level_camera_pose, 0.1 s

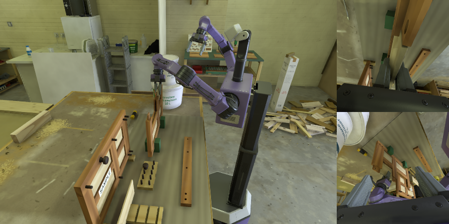R 182 354 1433, -33 87 -36, 82 9 -56, 94. L -71 576 1224, -3 93 -37, 100 -1 -9, 17. Base. Camera 866, 0 51 86, 100 0 0
R545588608467587464582509444094 L482644556497593463600499491017 B500500500

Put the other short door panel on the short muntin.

L482646556497593463600499491000
